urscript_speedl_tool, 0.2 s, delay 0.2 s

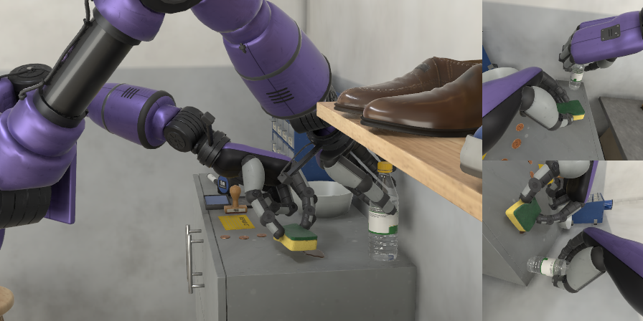R 299 414 1564, 70 71 12, -17 0 99, 54, tips 27 43 217, 36 124 220, 7 123 219, -22 118 213, -48 122 191. L 109 477 1604, 33 76 -56, -89 6 -44, 41, tips 27 -45 219, 42 -110 219, 11 -113 220, -17 -71 114, -37 -69 103. Camera 1350, 0 20 98, 100 1 0

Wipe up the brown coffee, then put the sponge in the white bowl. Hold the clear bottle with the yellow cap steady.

speedl(in_tool([0.000, 0.000, 0.000, 0.00, 0.00, 0.00]), a=5) # right
rq_move(195) # right
set_thumb([0.000, 0.000, 0.000]) # right
set_index([0.000, 0.000, 0.000]) # right
set_middle([0.000, 0.000, 0.000]) # right
set_ring([0.000, 0.000, 0.000]) # right
set_little([0.000, 0.000, 0.000]) # right
speedl(in_tool([-0.005, -0.005, 0.003, 0.02, -0.03, -0.03]), a=5) # left
rq_move(216) # left
set_thumb([0.000, 0.000, 0.000]) # left
set_index([0.000, 0.000, 0.000]) # left
set_middle([0.000, 0.000, 0.000]) # left
set_ring([0.000, 0.000, 0.000]) # left
set_little([0.000, 0.000, 0.000]) # left
